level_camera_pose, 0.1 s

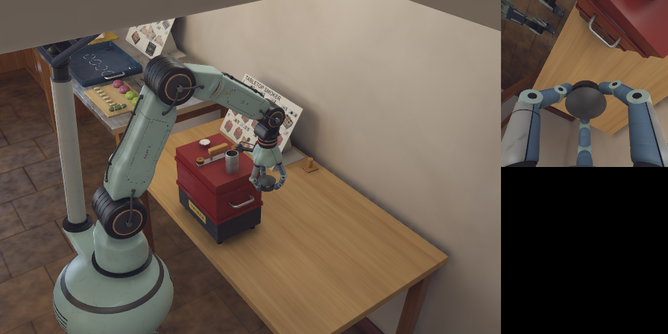R 69 978 1288, 1 100 0, 75 0 66, 46, tips 0 -29 146, 28 16 146, -27 16 146. Base. Camera 1301, 1 58 82, 100 -2 0
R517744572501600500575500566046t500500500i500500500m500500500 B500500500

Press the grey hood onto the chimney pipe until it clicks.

R509737583500600500565500576031t500522491i473484487m527484487
